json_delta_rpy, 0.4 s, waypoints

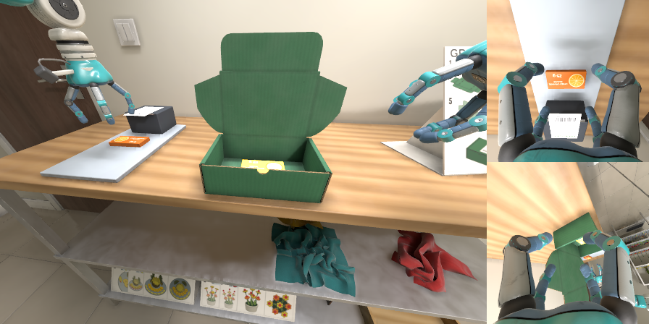R 470 -193 155, 11 59 -80, -29 79 54, 64, tips 0 -39 123, 38 0 123, 0 38 123, -38 0 123. L 523 471 112, 5 1 -100, -78 63 -4, 92, tips 0 53 123, 53 0 123, 0 -53 123, -52 0 123. Base. Head 12 32. Camera 165 19 235, 83 18 -53, 21 -98 0

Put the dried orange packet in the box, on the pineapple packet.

{"right": {"position": {"x": -0.1, "y": -0.5, "z": 0.1}, "thumb": {"thumb_x": 0.0, "thumb_y": -0.1, "thumb_z": 0.0}, "index": {"index_x": 1.0, "index_y": 0.0, "index_z": -0.4}, "middle": {"middle_x": 0.0, "middle_y": 0.2, "middle_z": 0.0}, "ring": {"ring_x": -0.5, "ring_y": 0.0, "ring_z": -0.3}}, "left": {"position": {"x": 17.0, "y": -3.9, "z": -64.4}, "rotation": {"roll": 0.4, "pitch": -0.3, "yaw": 0.0}, "thumb": {"thumb_x": 0.0, "thumb_y": 0.1, "thumb_z": 0.0}, "index": {"index_x": 0.9, "index_y": 0.0, "index_z": -0.1}, "middle": {"middle_x": 0.0, "middle_y": 0.3, "middle_z": 0.0}, "ring": {"ring_x": -1.0, "ring_y": 0.0, "ring_z": -0.1}}}
